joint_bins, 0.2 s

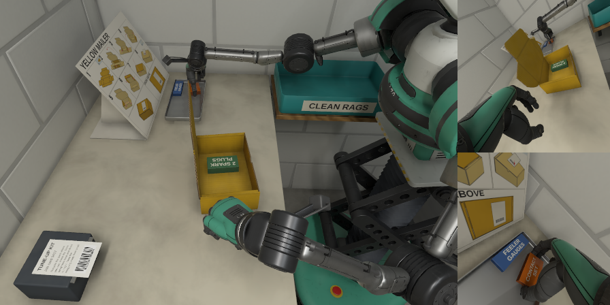R joints 66 15 -15 34 -16 -80 74, 672 -418 18, -1 -1 -100, 25 -97 1, 64, tips 15 6 124, 24 85 125, 6 86 125, -10 40 66, -21 39 60. L joints 26 31 14 104 68 -98 -42, 493 308 142, 8 -12 -99, -61 78 -14, 32, tips 15 -23 125, 24 -70 126, 6 -70 125, -10 -40 66, -21 -39 60. Torso joints 228. Base. Camera 493 627 670, 2 -72 -69, -100 -4 2

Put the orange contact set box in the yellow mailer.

129 128 128 126 128 129 128 129 129 132 128 128 128 128 128 128 128 128 128 126 128 128 127 128 128 128 128 128 128 128 84 128 128 128 128 128 128 128 128 128 128 128 128 128 128 128 128 128 128 128
